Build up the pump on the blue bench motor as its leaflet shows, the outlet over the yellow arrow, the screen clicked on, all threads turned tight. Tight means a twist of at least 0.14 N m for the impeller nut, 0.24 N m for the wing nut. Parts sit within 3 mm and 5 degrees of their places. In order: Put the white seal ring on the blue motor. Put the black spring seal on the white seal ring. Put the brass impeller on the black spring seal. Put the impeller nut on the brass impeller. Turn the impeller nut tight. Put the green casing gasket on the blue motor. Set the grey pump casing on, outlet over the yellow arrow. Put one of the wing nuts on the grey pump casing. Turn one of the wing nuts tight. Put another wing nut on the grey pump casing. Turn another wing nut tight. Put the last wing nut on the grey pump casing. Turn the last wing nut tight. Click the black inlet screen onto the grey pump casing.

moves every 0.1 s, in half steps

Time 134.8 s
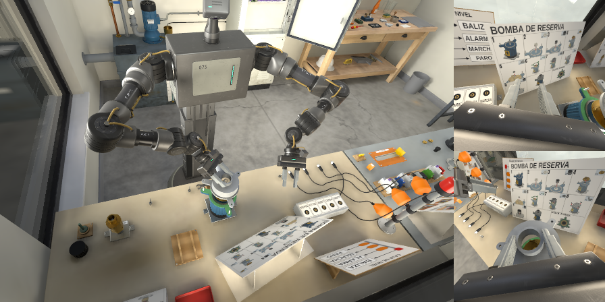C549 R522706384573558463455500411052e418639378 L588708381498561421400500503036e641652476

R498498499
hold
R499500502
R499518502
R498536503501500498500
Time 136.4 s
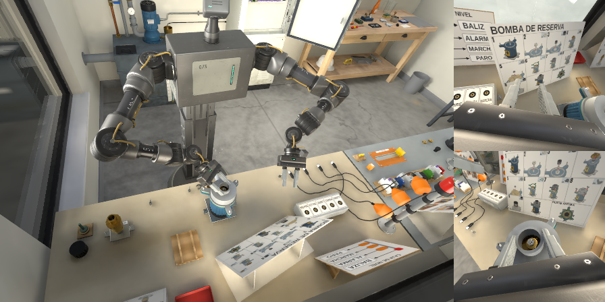C549 R522723384573557463455500411052e416658381 L589708382498561421400500503036e641652476

hold
hold
hold
hold
hold
R496474502
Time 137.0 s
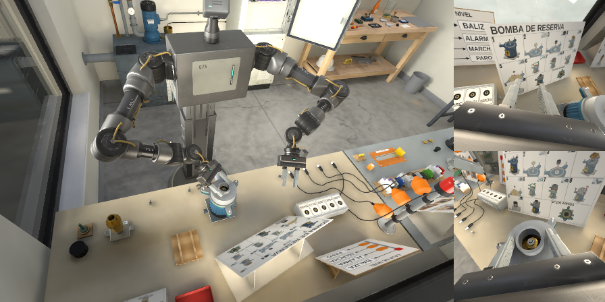C549 R522723384573557462454500411064e416658381 L589707382498561421400500503036e641652476

R490450505502500501500
R483442501505504503500
R475452494510510506497
R456470484515520510500e506410490
R434488477522526514496
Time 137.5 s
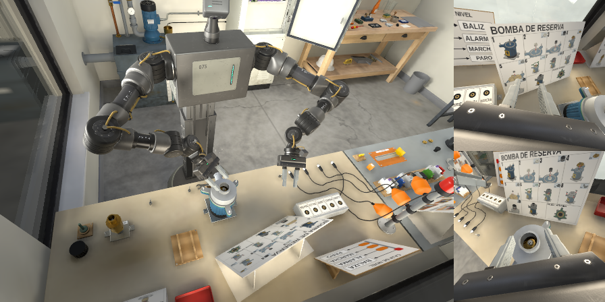C549 R516711383568562461448504415061e415641379 L589707382498561421400500503036e641652476

R422506477524528515500
R417520481525530516496
R418530488525530516500e484472506
R422536493525530516496e485488505
R425542500525530516500e491492504
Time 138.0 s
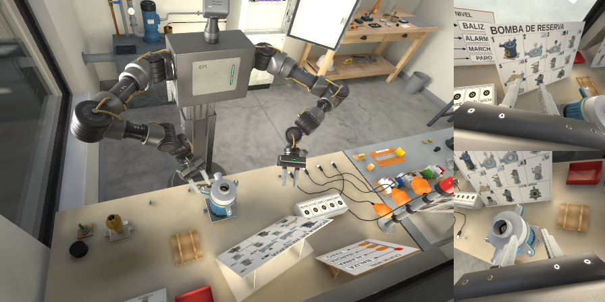C549 R496716379549578462427513433049e410630380 L588707382498561421400500503036e641652476

R429544507524528515496e498496499
R435550520524528515500e504508498
R443552535525528516500e511524493
R458554547525528516500e539526487
R474554557524530515500e566520482
